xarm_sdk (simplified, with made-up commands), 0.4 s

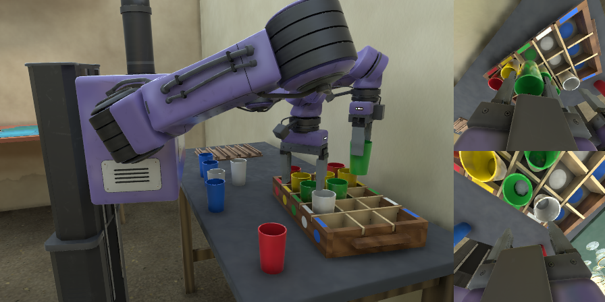R 412 -58 129, 0 0 -100, 76 -65 0, 74. L 590 25 181, -1 0 -100, -64 -77 0, 54. Base. Camera 183 -761 384, 7 97 -24, 100 -8 -3
right.set_servo_cartesian([411.7, -57.5, 128.9, -179.7, -0.1, 49.7])
right.set_gripper_position(674)
left.set_servo_cartesian([590.3, 25.1, 181.2, 179.9, 0.5, -40.0])
left.set_gripper_position(491)
base.move(0.0, 0.0, 0.0)

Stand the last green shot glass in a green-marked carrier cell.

right.set_servo_cartesian([411.4, -57.0, 129.1, -179.7, -0.2, 49.7])
left.set_servo_cartesian([596.2, 18.2, 179.9, 180.0, -0.1, -40.0])
left.set_gripper_position(463)
base.move(-0.2, 0.0, 0.0)
